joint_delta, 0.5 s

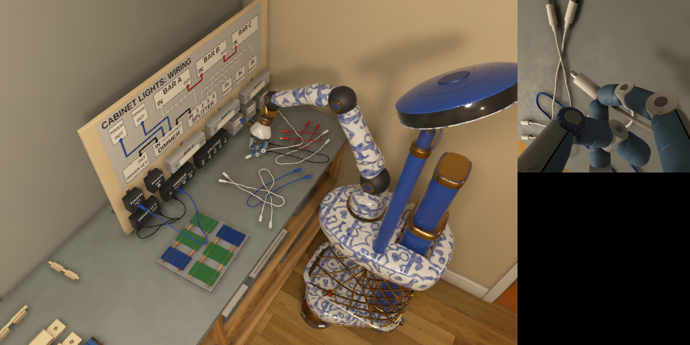R joints 7 28 3 94 31 57 90, 568 74 89, 10 45 -89, -34 -82 -46, 13, tips 0 28 101, 8 -1 142, -7 -1 142. Torso joints 478. Base. Camera -131 1059 1360, 37 -54 -76, -83 -56 0

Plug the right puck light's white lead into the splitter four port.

R361452386548441355894503t500500500i484499490m516498490 B500500500
